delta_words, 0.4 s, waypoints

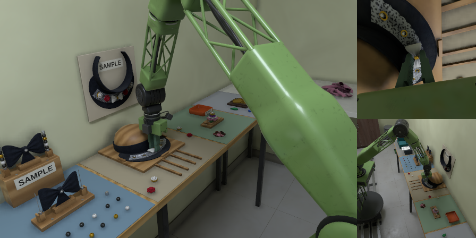R -118 541 975, -1 100 0, 80 0 -60, 17. Base. Camera 558, -2 38 92, 100 4 0

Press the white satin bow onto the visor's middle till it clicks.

R up 3 away 1 tipaway 0 close 17 B500500500
